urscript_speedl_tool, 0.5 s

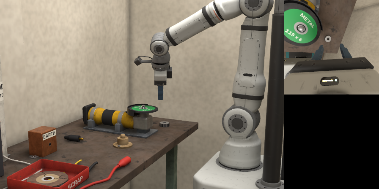R 75 317 1605, 3 90 44, 5 -44 90, 56. Camera 1313, 0 20 98, 100 0 0

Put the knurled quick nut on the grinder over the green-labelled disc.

speedl(in_tool([-0.026, -0.003, 0.180, 0.75, 0.03, -0.01]), a=5)
rq_move(126)
